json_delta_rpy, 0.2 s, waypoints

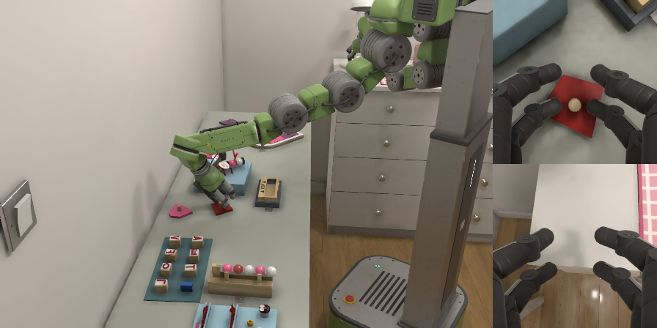R 507 -557 214, 37 -53 -77, -82 -57 0, 35, tips 18 -26 146, 18 26 146, -18 26 147, -18 -26 147. L 426 526 37, -10 -51 -85, -98 19 1, 25, tips 18 21 146, 18 -20 146, -18 -20 146, -18 20 146. Base. Camera -505 1657 899, 53 -72 -45, -80 -59 -1

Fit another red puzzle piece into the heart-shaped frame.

{"right": {"position": {"x": -0.2, "y": -0.3, "z": 0.0}, "thumb": {"thumb_x": 0.0, "thumb_y": -0.1, "thumb_z": 0.0}, "index": {"index_x": 0.0, "index_y": 0.0, "index_z": -0.1}, "middle": {"middle_x": 0.0, "middle_y": 0.1, "middle_z": -0.1}, "ring": {"ring_x": 0.0, "ring_y": -0.1, "ring_z": -0.1}}, "left": {"position": {"x": 0.4, "y": 0.1, "z": -4.4}, "rotation": {"roll": 0.3, "pitch": -0.1, "yaw": 0.0}, "grip": 0.21, "thumb": {"thumb_x": 0.0, "thumb_y": 0.7, "thumb_z": 0.9}, "index": {"index_x": 0.0, "index_y": -1.8, "index_z": 0.9}, "middle": {"middle_x": 0.0, "middle_y": -1.7, "middle_z": 0.9}, "ring": {"ring_x": 0.0, "ring_y": 1.8, "ring_z": 0.9}}}
